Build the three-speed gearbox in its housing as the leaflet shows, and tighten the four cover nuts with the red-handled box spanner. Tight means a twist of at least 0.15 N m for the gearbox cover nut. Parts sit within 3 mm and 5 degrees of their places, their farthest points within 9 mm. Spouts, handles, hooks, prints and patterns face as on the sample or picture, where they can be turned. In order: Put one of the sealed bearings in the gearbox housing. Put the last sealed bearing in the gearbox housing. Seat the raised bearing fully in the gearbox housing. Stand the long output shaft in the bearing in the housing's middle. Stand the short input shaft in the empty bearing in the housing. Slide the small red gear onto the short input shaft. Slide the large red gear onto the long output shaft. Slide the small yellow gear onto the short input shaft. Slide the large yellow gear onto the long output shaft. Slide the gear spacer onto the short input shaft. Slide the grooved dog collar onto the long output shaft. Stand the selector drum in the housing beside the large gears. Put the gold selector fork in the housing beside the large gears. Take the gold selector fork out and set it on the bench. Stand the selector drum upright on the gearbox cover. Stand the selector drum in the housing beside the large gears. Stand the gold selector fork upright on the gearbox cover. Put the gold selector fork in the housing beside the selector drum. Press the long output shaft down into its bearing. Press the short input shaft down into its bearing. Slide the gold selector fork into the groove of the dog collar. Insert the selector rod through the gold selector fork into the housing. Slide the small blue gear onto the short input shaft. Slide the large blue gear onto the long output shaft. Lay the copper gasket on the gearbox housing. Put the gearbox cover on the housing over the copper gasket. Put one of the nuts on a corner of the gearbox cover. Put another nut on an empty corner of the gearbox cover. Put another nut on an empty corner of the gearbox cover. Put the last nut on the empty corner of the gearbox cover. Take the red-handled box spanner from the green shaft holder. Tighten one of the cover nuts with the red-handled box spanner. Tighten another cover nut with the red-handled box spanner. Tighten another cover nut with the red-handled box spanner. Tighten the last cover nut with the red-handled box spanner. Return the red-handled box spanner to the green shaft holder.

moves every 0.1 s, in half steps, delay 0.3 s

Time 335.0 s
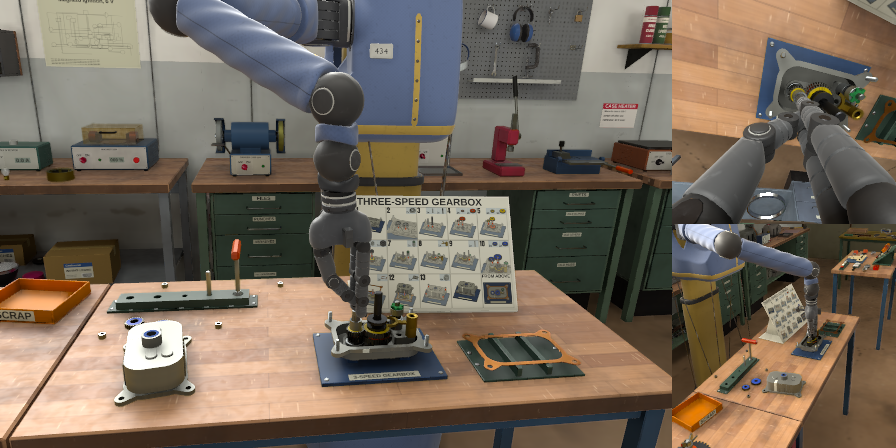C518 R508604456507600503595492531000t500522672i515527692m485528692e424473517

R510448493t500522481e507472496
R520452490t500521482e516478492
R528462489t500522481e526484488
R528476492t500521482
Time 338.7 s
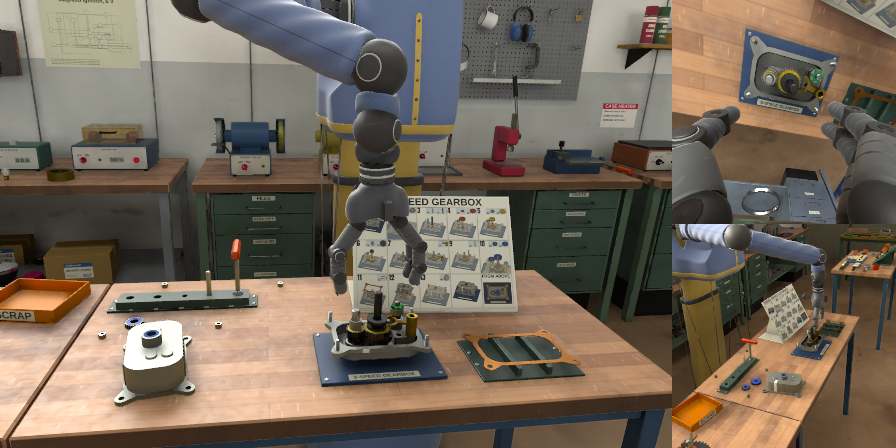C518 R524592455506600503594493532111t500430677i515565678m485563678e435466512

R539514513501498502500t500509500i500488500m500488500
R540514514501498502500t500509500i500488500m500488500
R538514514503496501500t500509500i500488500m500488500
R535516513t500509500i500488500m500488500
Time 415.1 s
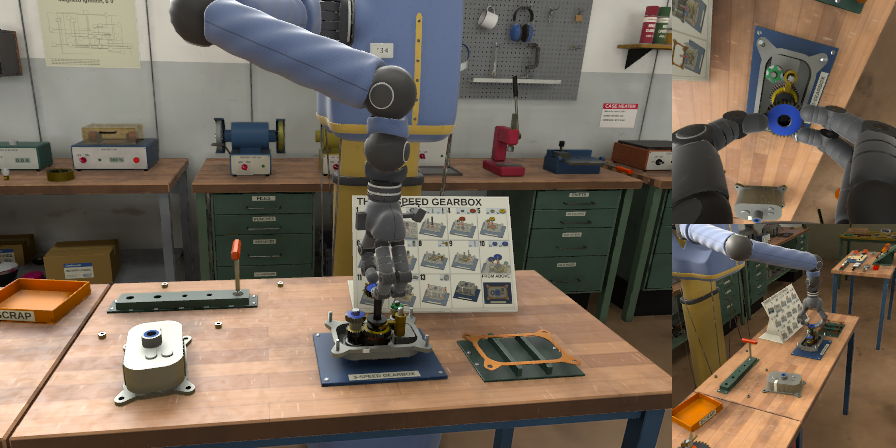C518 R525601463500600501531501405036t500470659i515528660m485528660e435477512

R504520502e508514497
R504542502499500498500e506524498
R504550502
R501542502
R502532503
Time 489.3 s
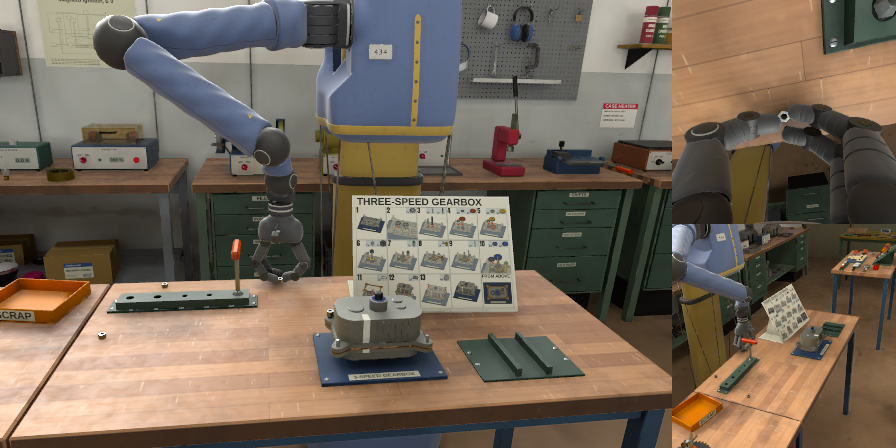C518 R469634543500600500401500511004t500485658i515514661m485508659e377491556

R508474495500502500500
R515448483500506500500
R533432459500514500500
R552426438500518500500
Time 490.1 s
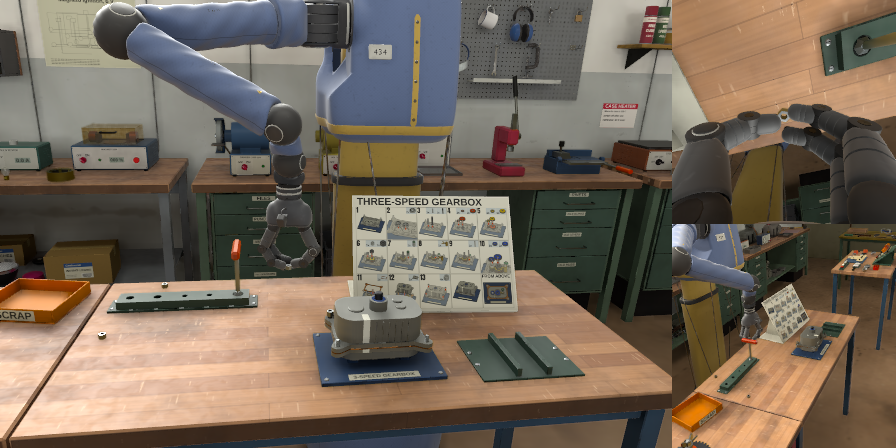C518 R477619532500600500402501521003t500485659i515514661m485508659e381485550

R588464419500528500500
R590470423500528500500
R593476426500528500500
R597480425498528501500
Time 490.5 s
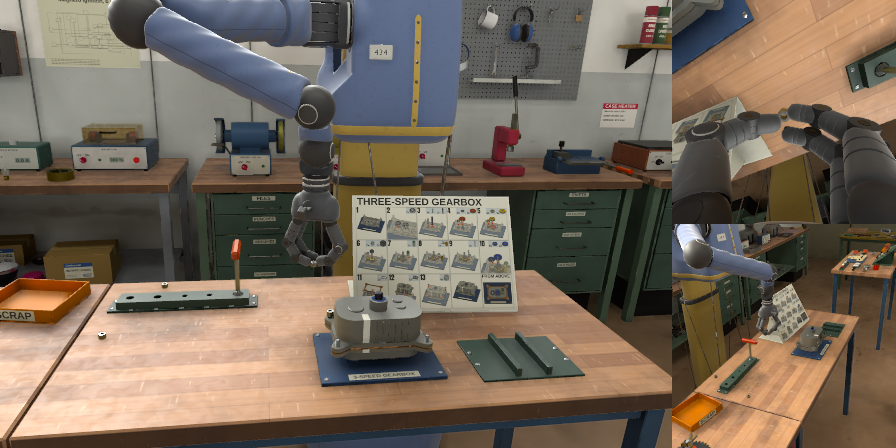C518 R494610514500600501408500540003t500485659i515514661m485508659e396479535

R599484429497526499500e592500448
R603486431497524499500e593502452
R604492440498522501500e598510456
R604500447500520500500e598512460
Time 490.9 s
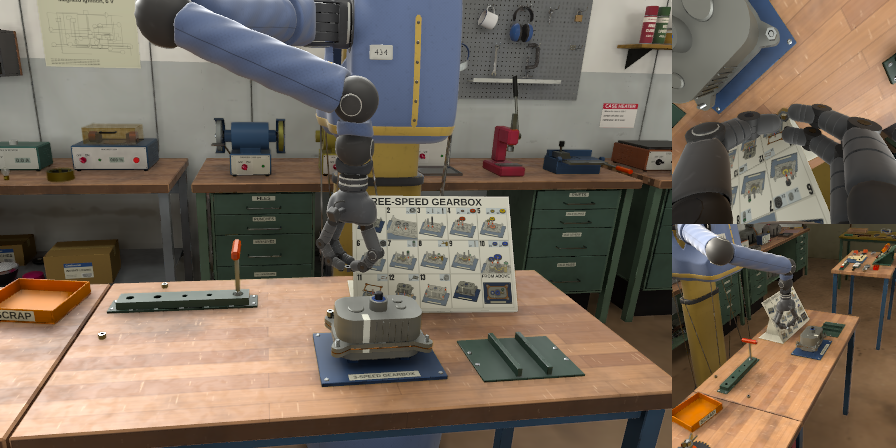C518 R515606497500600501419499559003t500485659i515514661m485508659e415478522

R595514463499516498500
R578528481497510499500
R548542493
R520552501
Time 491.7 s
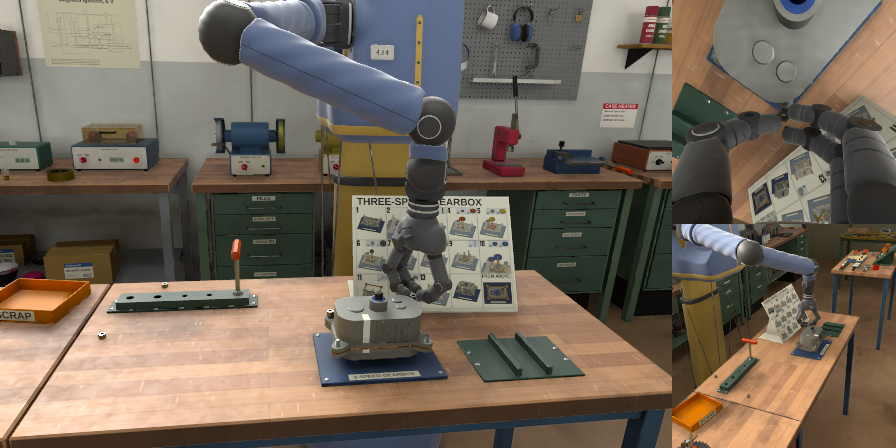C518 R545615482500600501432499573003t500485659i515514661m485508659e449486508

hold
hold
hold
hold
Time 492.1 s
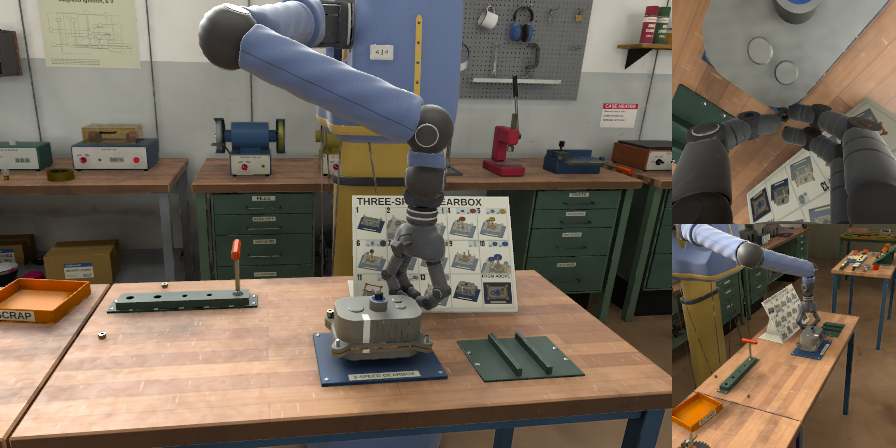C518 R546618482500600501432500573003t500485659i515514661m485508659e450488508

hold
R502500503500502500500
R500504504
R500508504
R501508502
R501508502
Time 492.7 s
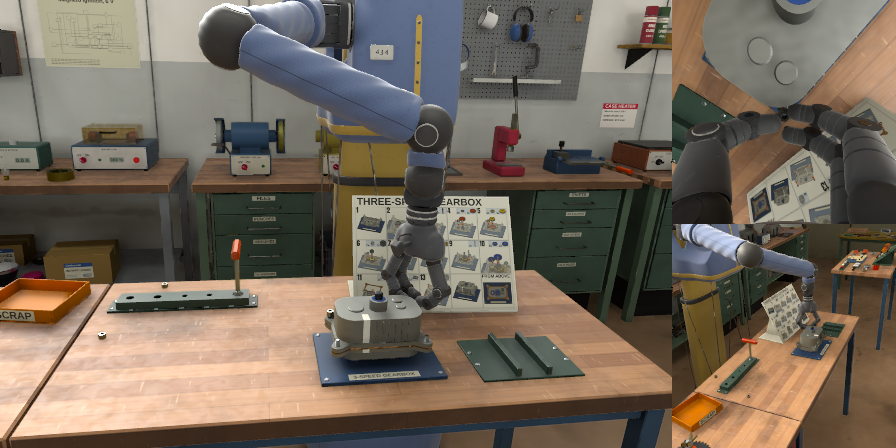C518 R545618482500600501432500573003t500485659i515514661m485508659e449488508

R501508502
R502508503
R502508503
hold
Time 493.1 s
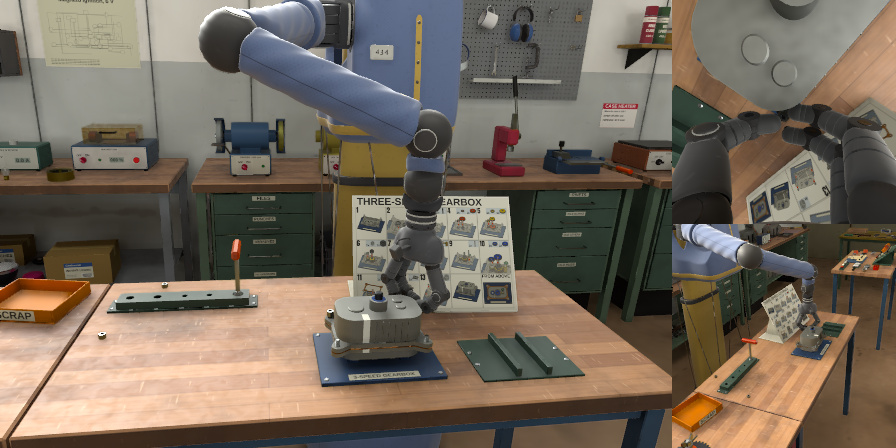C518 R545620482500600501432500574003t500485659i515514661m485508659e449490508

R501496502
hold
hold
R502498503
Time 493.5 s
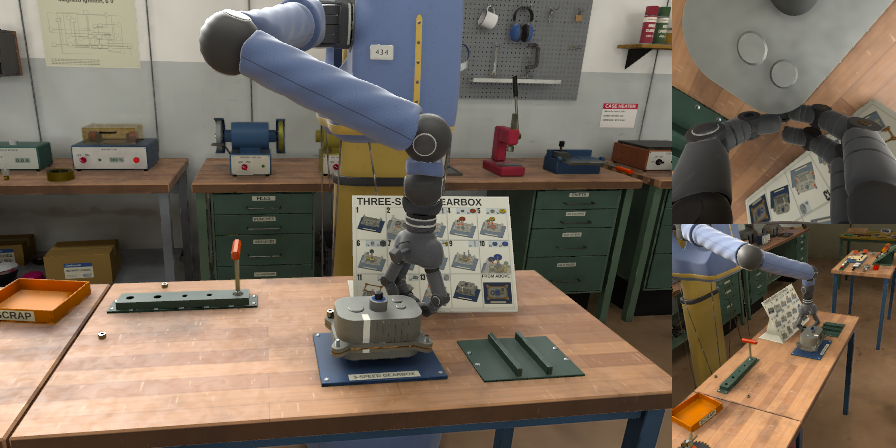C518 R545621482500600501432500574003t500485659i515514661m485508659e450491508

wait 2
Rt500502499i500496498
Rt500501500i500499500
Rt500499500i500501500m500501500
Rt500498500i500502500m500503500
Rt500496500i500504500m500504500
Rt500495500i500505500m500505500
Rt500494500i500507500m500510501
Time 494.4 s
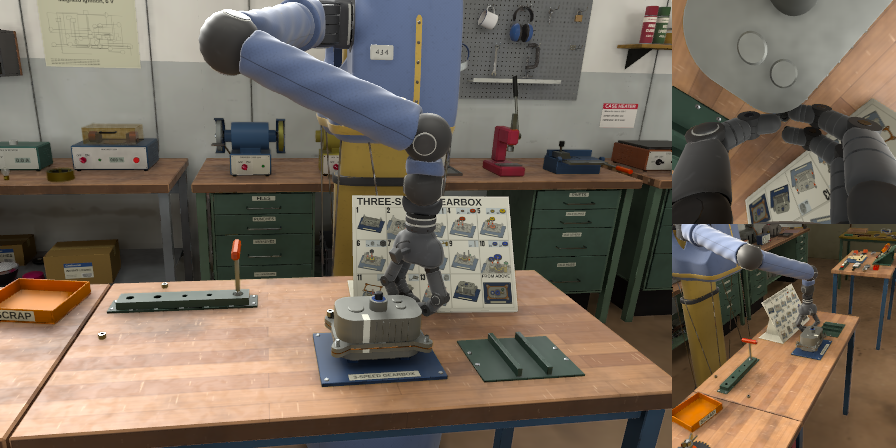C518 R545621482500600501432500574004t500484659i515514661m485509659e450491508

Rm500509501
Rm500507501
Ri500501499
hold
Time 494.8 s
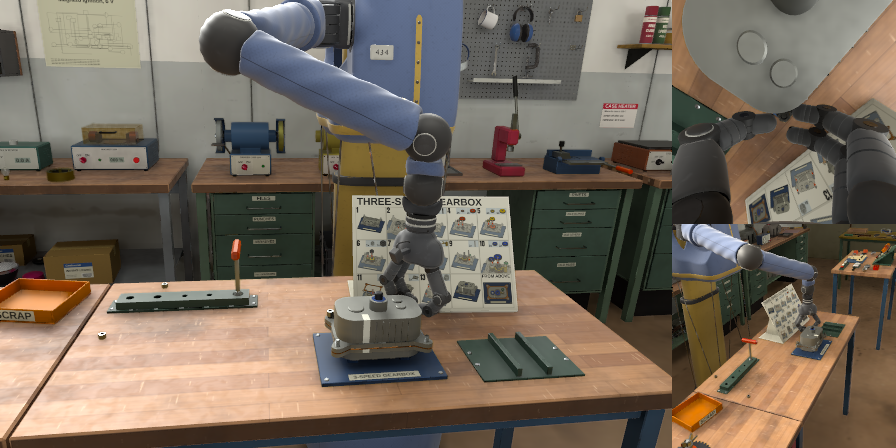C518 R545621482500600501432500574017t500479659i515520661m485516659e450491508

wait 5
R501496502
R501488502
R502474503
R502448503500502500500
R495424503500504500500
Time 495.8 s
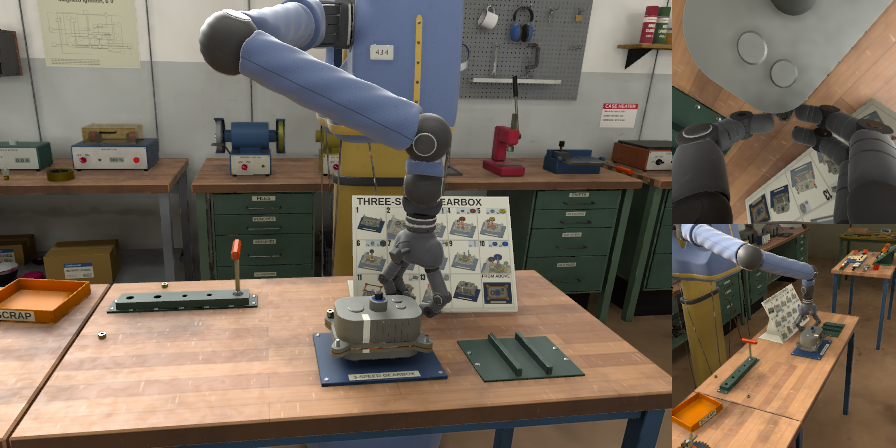C518 R545621482500600501432500574022t500477659i515522660m485521660e450491508

R465412516500512500500
R433414529500520500500
R407426536500526500500
R391440542501530502500e391466544
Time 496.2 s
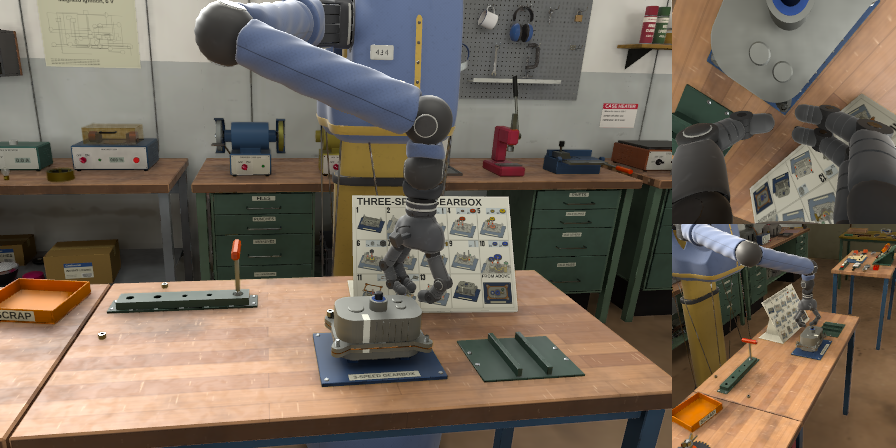C518 R545611482501600500433500575022t500477659i515522660m485521660e447485509

R385454543503532501500e389472553
R385464543503534501500
R383472544501536502500
R381482548501538502500
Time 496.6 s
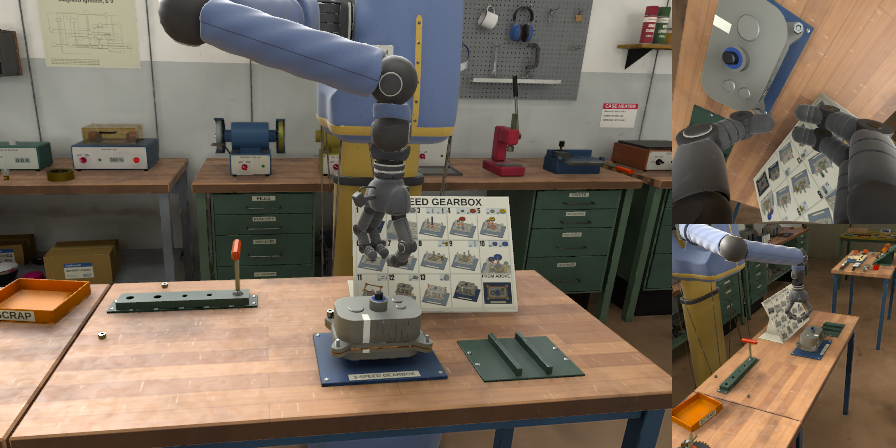C518 R526596489501600499448501585022t500477659i515522660m485521660e426476516

R382484545501538502500
R378490548503540501500e394494587
R381496548503540501500e401496590
R380500547501540502500e402502599
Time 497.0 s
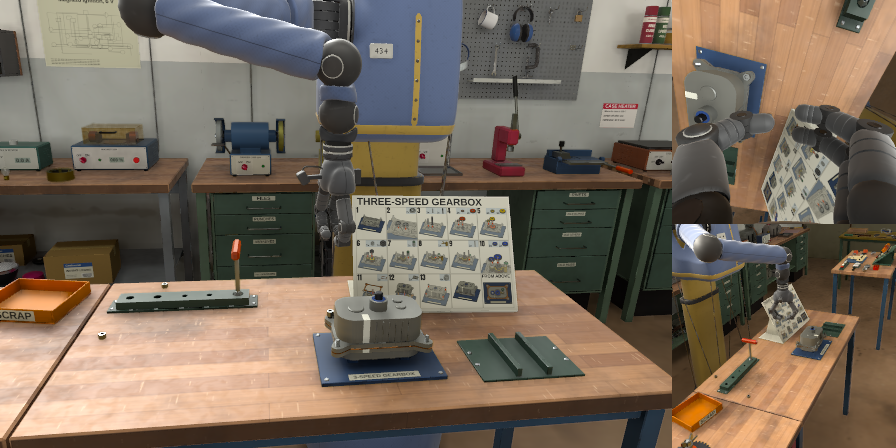C518 R501589498501600499472501596022t500477659i515522660m485521660e402474530

R383504544500540500500e411506602
R380512547501542502500e414512613
R380518547501540502500
R383524544501538502500
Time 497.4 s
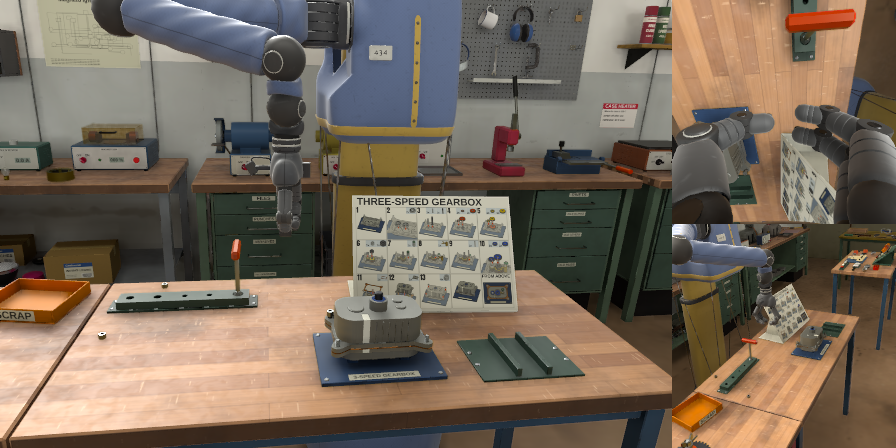C518 R474589507501600500502500600022t500477659i515522660m485521660e380473551

R386528545500538500500
R385532543500538500500
R390540543499536503500
R393548541499534503500
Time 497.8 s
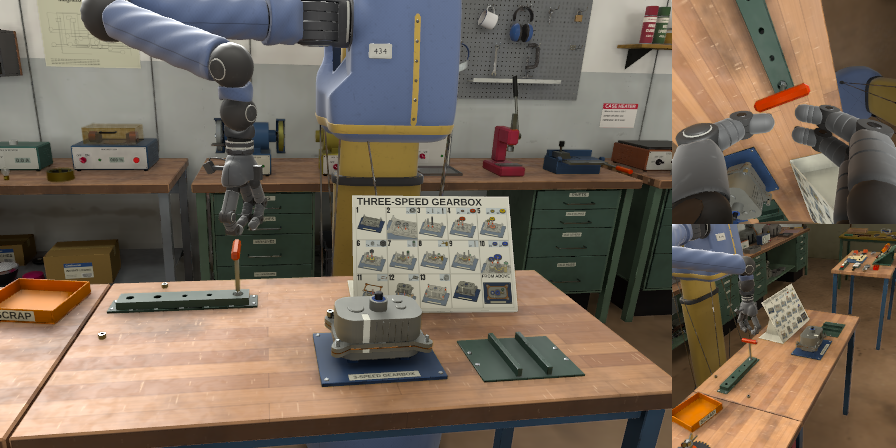C518 R448593517501600500531500595022t500477659i515522660m485521660e363475575

R395558540500534500500
R399564539500530500500
R407576536498528501500
R421586532498524501500
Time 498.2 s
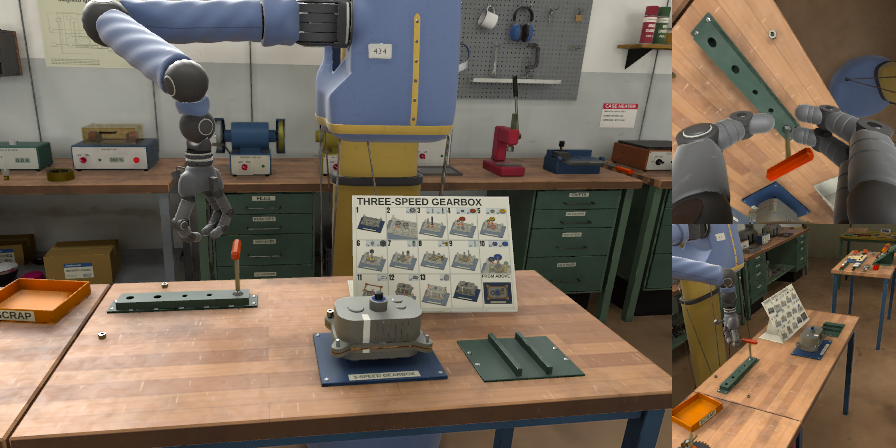C518 R423602526500600500556500583022t500477659i515522660m485521660e353478598

R446586523498514501500
R468578513498506501500e502510489
R487552506
R497526502
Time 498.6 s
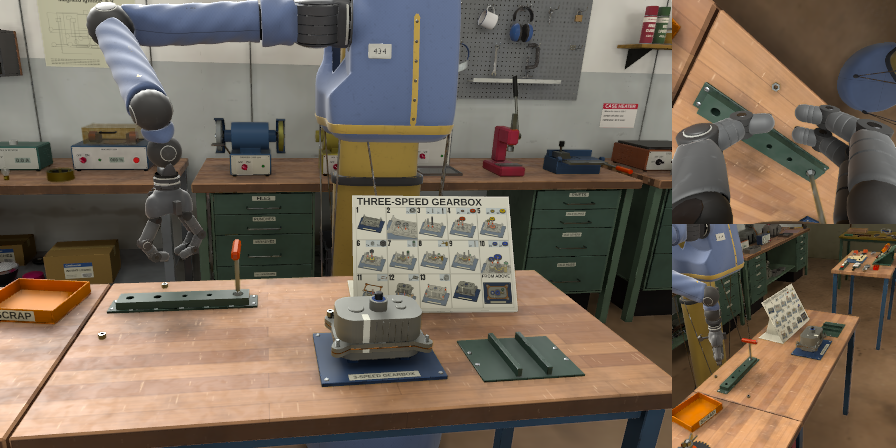C518 R403619533501600501572499569022t500477659i515522660m485521660e349480611

R503508505
hold
hold
hold
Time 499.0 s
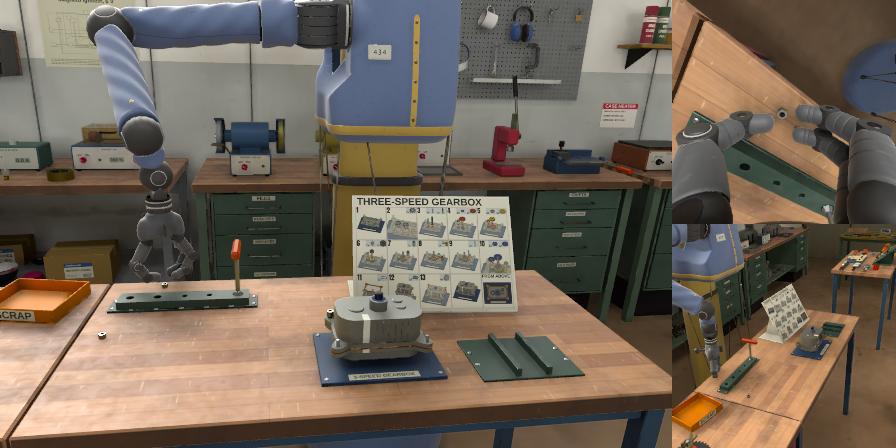C518 R398632534500600500574499567022t500477659i515522660m485521660e350481609

hold
hold
hold
hold
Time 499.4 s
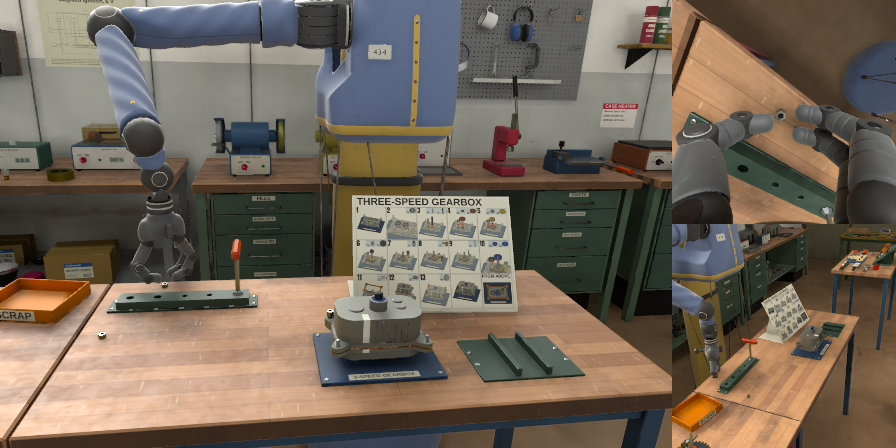C518 R398632535500600500574500567022t500477659i515522660m485521660e350481609

R503498501
R503502498500502500500
R504506495500504500500
R504506495500506500500
R504504495
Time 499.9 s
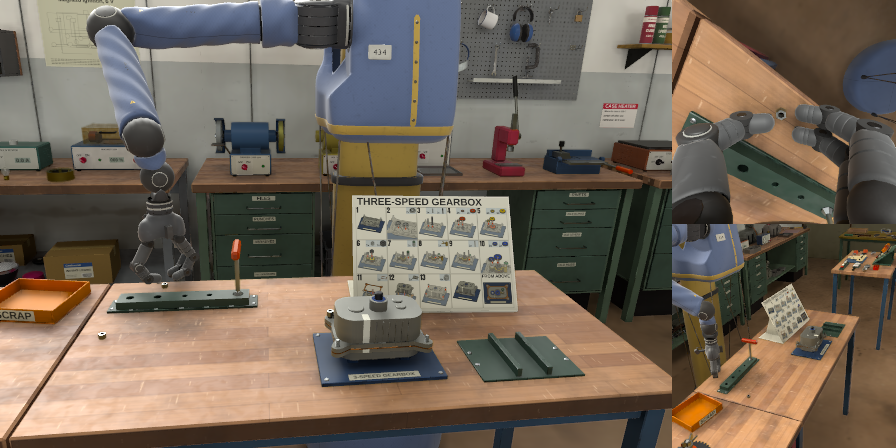C518 R398632534500600500574500567022t500477659i515522660m485521660e350481609

R502504496499504503500
R502506499
R501508502500500500500
R502510503
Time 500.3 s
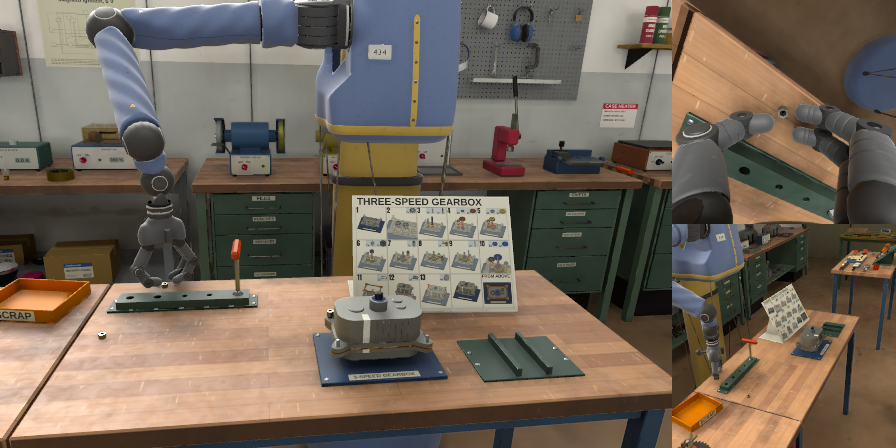C518 R399634533500600500577500564022t500477659i515522660m485521660e350482606

R502510503
R504508502
R501496502
hold
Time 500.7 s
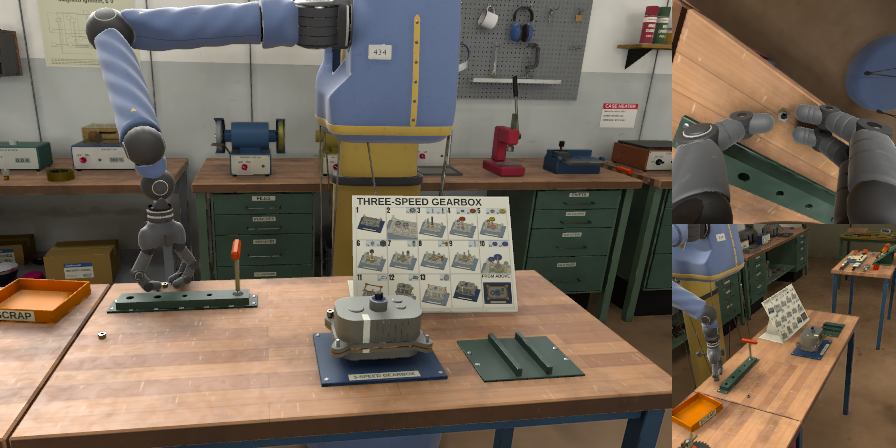C518 R399637533500600500577500564022t500477659i515522660m485521660e351483605

Rm500501500
hold
hold
hold
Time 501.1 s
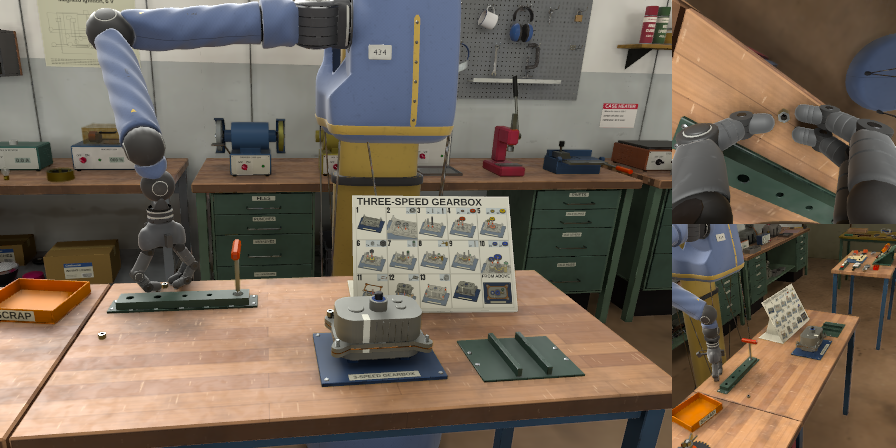C518 R399637533500600500577500564022t500477659i515522660m485521660e351483605

Rt500503500i500497500m500497500
Rt500505500i500495500m500495500
R504498502t500505500
Rt500504500i500495500m500495500
Rt500503500i500495500m500495500
Rt500503500m500495500
Rt500503500i500495500m500495500
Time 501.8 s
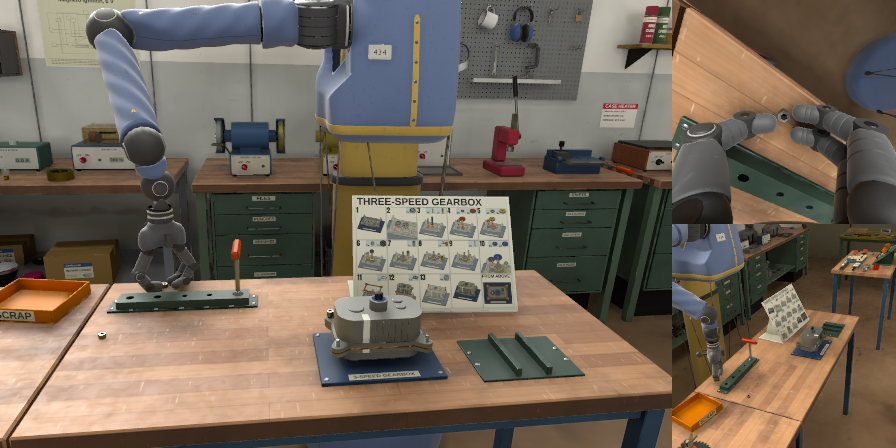C518 R399637533500600500577500564014t500481659i515518660m485518660e351483605

R501498502t500498500i500501500m500495500
Rt500498500i500501500m500495500
Rt500500499i500499500m500501500
Rt500503499i500497499m500500499
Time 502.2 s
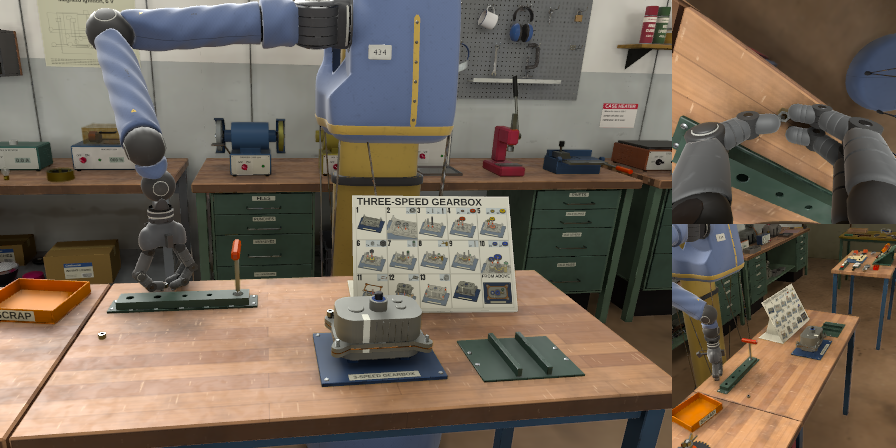C518 R399637533500600500577500564006t500484659i515514660m485512660e351483605

Rt500504499m500500499
hold
Ri500497499
hold
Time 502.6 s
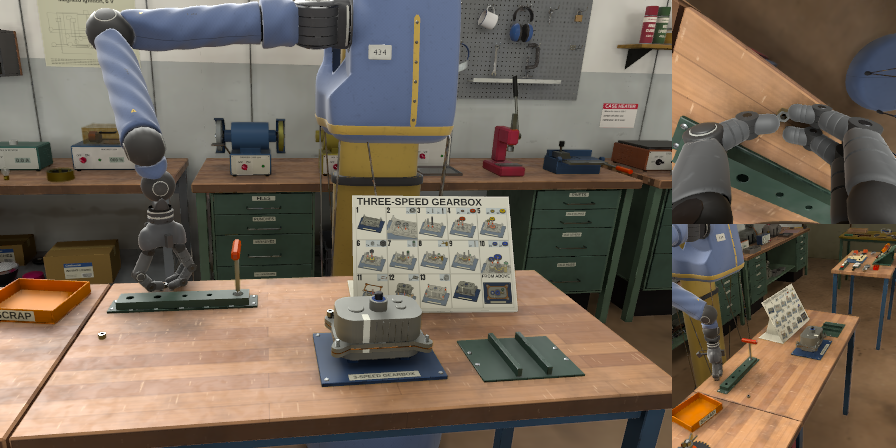C518 R399637533500600500577500564006t500484658i515513660m485510660e351483604

hold
R501490502
R501484502
R504480502
R504482502
hold
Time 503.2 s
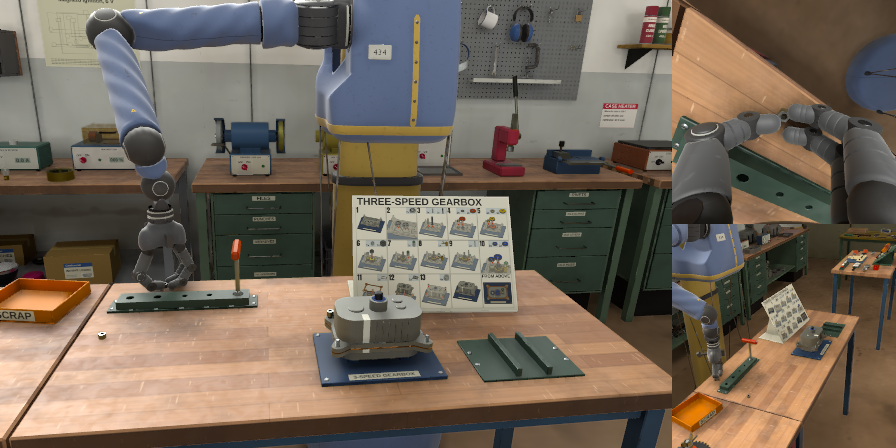C518 R399637533500600500577500564004t500485658i515514660m485509659e351483605

R501494502
hold
hold
hold
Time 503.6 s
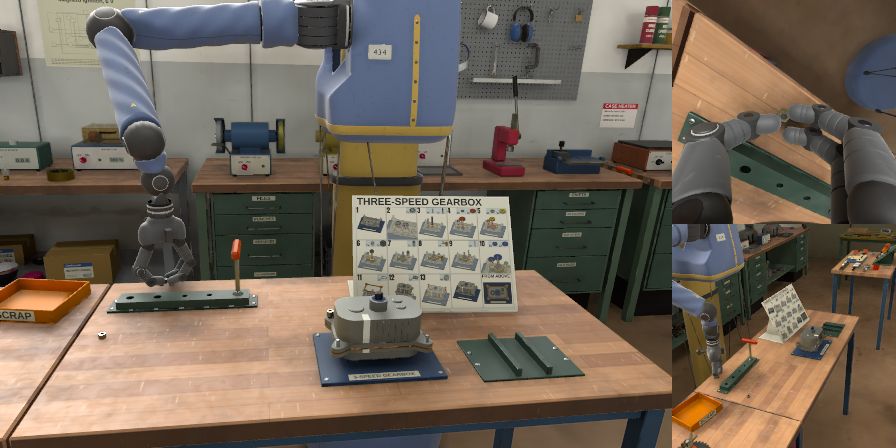C518 R399634533500600500577500564004t500485658i515514660m485509659e351482606

R511480484500506500500
R522462460500512500500
R538456430500522500500
R555460408500528500500
R567466397501534502500e537506400
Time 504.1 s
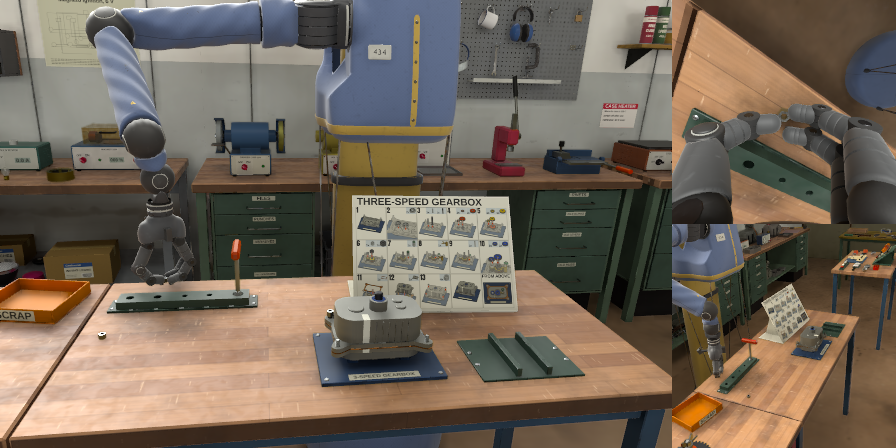C518 R400631530500600500579500562004t500485658i515514660m485509659e351482605

R573470396501538502500e545502392
R576472401500540500500
R580474403498544501500
R583476408498544501500
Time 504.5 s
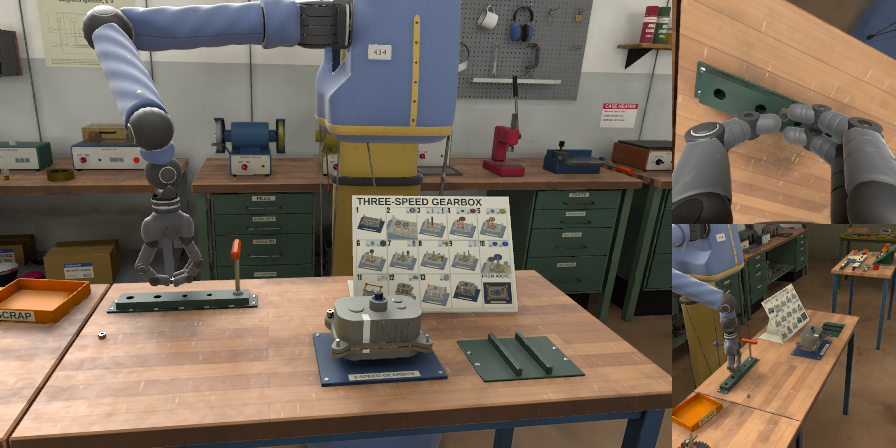C518 R412624510500600500590500543004t500485658i515514660m485509659e356483590

R590478406498546501500
R588480412500546500500e568512406
R594480413500548500500e573512407
R594480418498548501500e575510413
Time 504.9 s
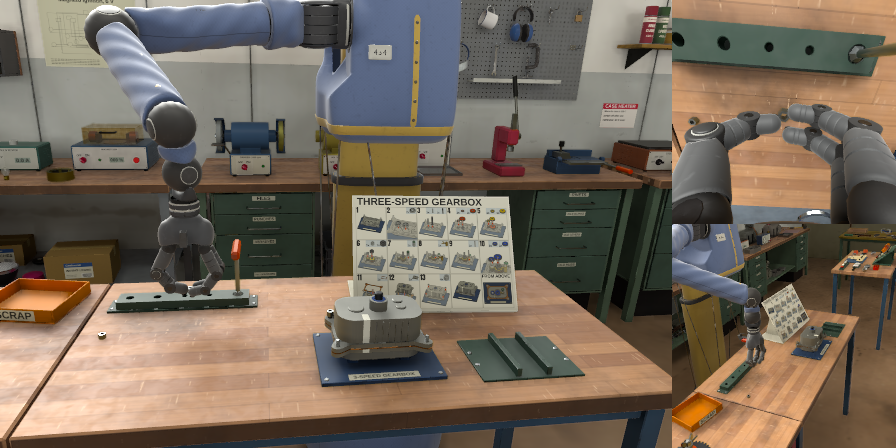C518 R429619489500600500599500511004t500485658i515514660m485509659e367485568

R598482420498546501500
R603480424497546499500
R606480429497544499500
R610482434498542501500
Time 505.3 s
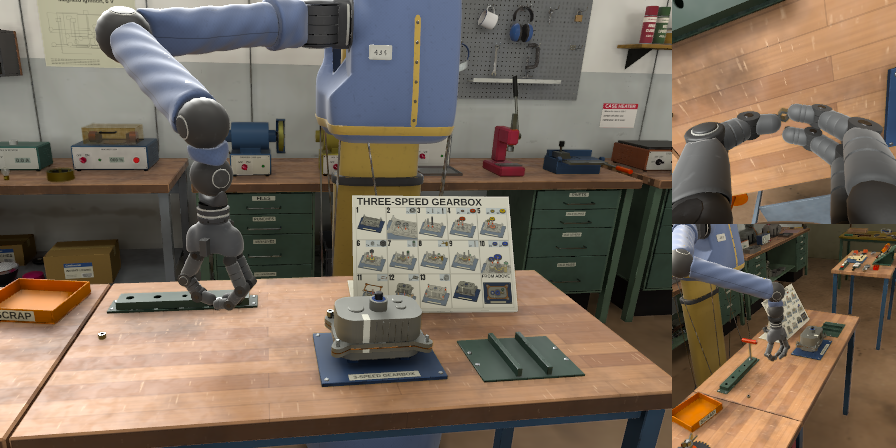C518 R449616470500600501597500476004t500485658i515514660m485509659e383487548

R611482440498540501500e594514432
R616482447500536500500e596498435
R618482457499532498500e597484437
R620484472498526501500e592490448
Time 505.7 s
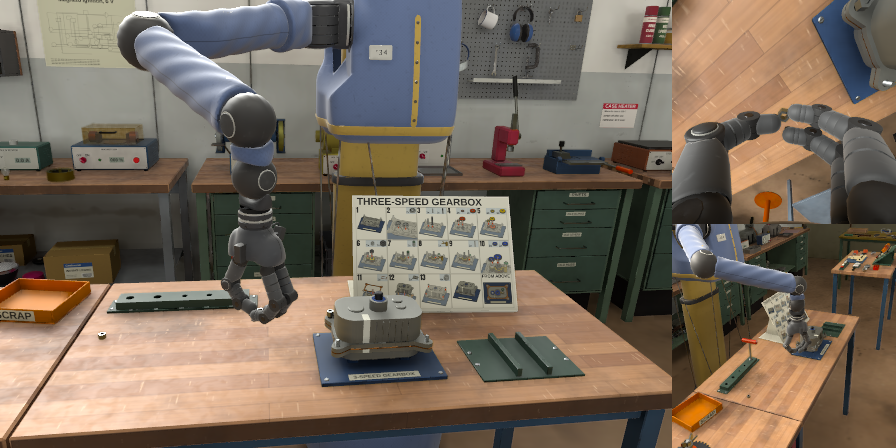C518 R472613454500600500584500446004t500485658i515514660m485509659e401490532

R611488488498520501500e579504461
R578514502e558520475
R539536508
R511538510
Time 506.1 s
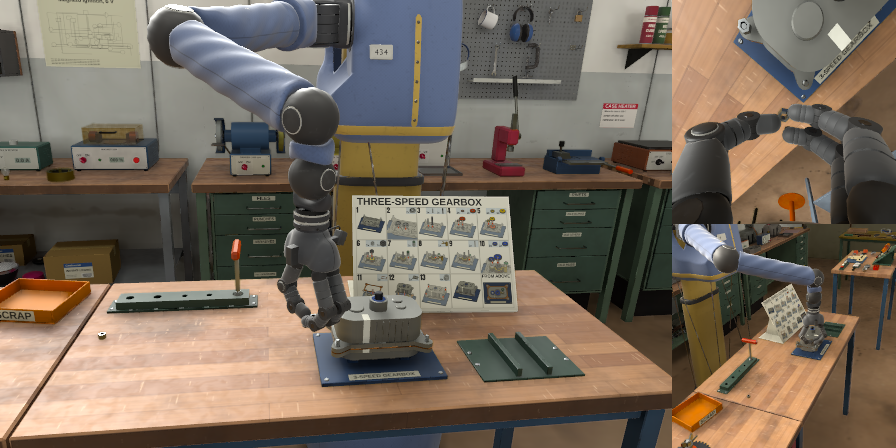C518 R497610446500600501570501429004t500485658i515514660m485509659e422488519

R502522503499500498500
R501506502
hold
hold
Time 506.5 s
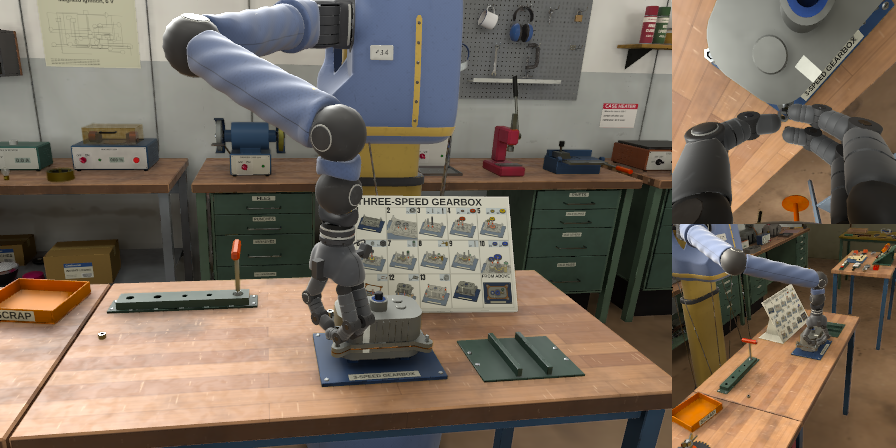C518 R504617446500600500568500427004t500485658i515514660m485509659e430492516

hold
hold
hold
hold
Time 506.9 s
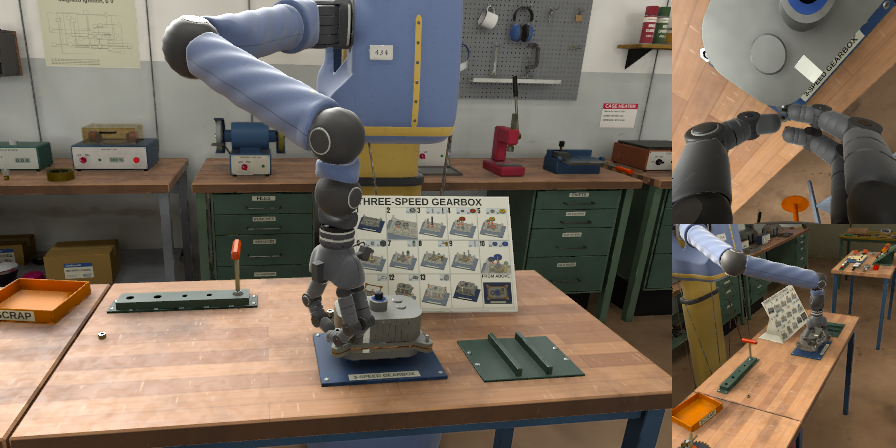C518 R505617446500600500568500427004t500485658i515514660m485509659e430493516

R502500503
R504504502
R503506501
R503508501
R504508502
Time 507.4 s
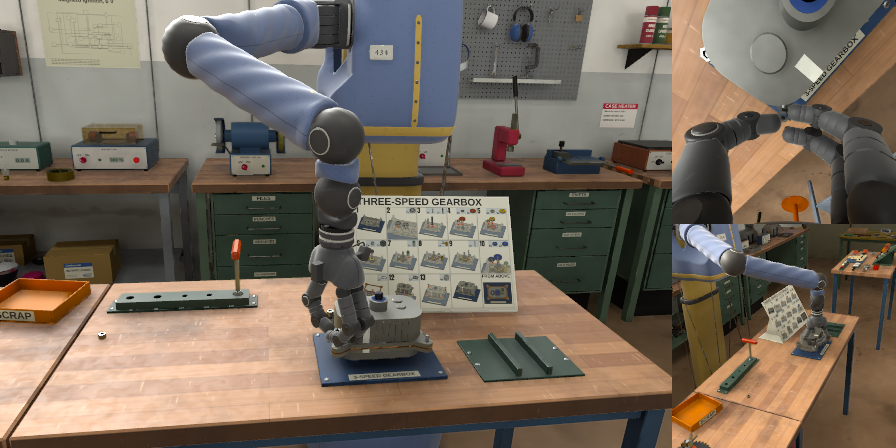C518 R504618446500600500568500427004t500485658i515514660m485509659e429493516

R502508503
R501508502
R501508502
Ri500496498m500499500
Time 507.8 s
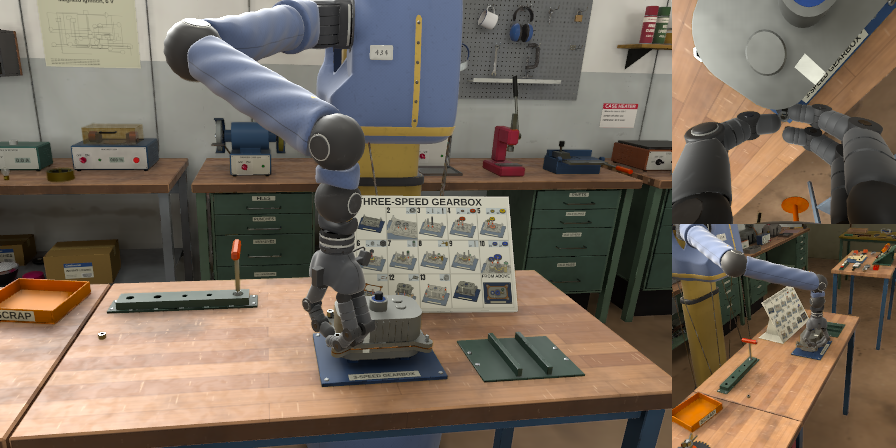C518 R505620446500600500568500427004t500485658i515514660m485509659e430495516

hold
hold
R501496502
hold
hold
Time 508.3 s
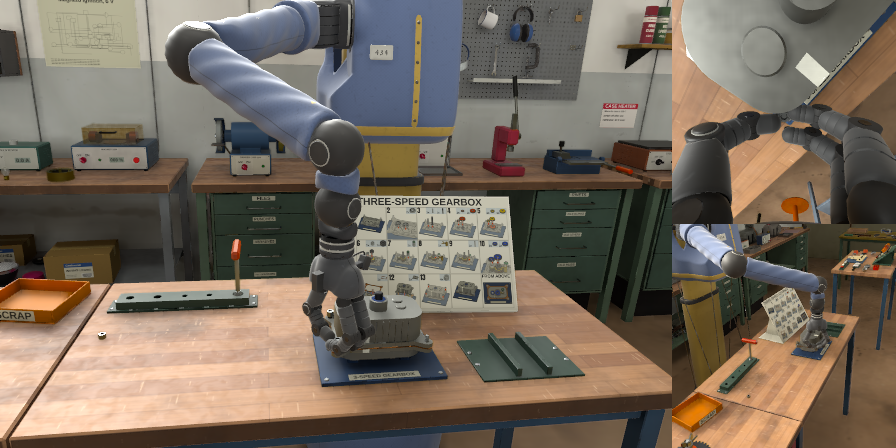C518 R505622446500600500568500427004t500485658i515514660m485508659e431496516

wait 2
Rt500501499i500498499
Rt500501500i500499500
Rt500499500i500501500m500502500
Rt500497500i500503500m500503500
Rt500495500i500505500m500505500
Rt500493500i500508500m500510501
Ri500505500m500510501
Ri500503500
hold
Rm500502500
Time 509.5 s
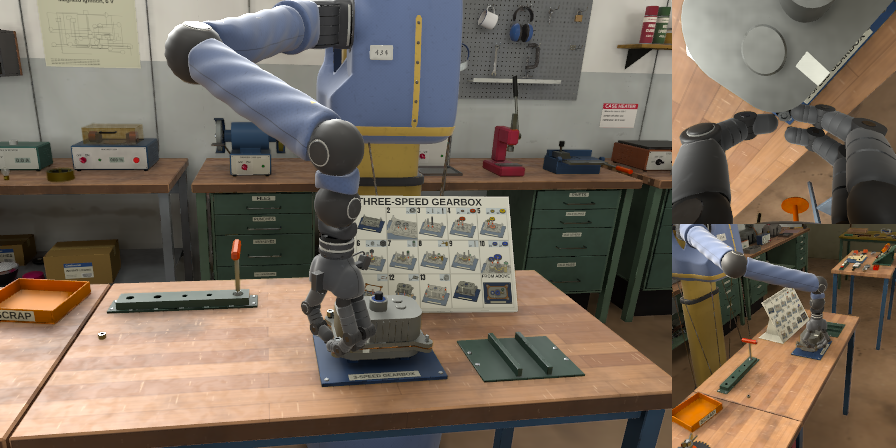C518 R504622446500600500568500427013t500480658i515519660m485513659e431496516

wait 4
R502494503
R502484503
R501466502
R501446502
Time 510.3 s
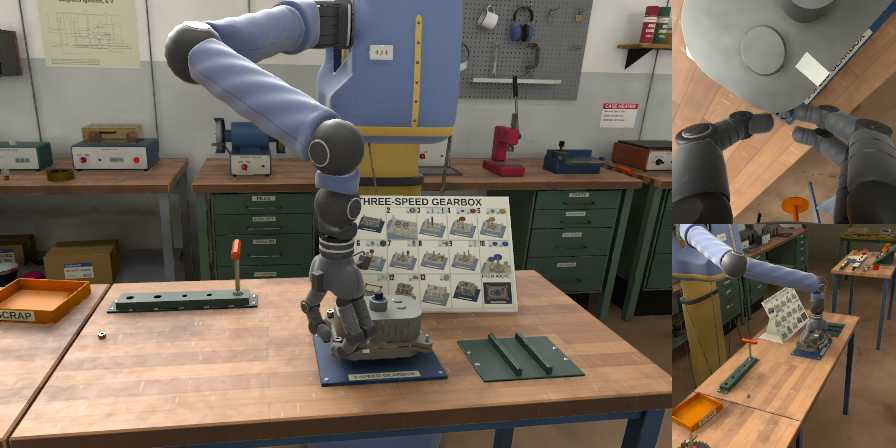C518 R505622446500600500568500427022t500477658i515521660m485521660e431496516

R490446507
R459464514500494500500
R425488520500488500500
R398506523500484500500e432492535
